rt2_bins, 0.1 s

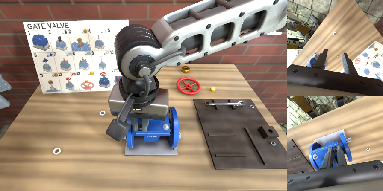R 292 9 161, 0 0 -100, 12 99 0, 12. L 301 284 274, 0 0 -100, 87 50 0, 43. Base. Head 0 49. Camera 118 0 476, 66 0 -75, 0 -100 0

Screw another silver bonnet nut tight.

0 129 129 128 128 128 85 239 128 128 128 128 128 128 156 128 128 128 128 128
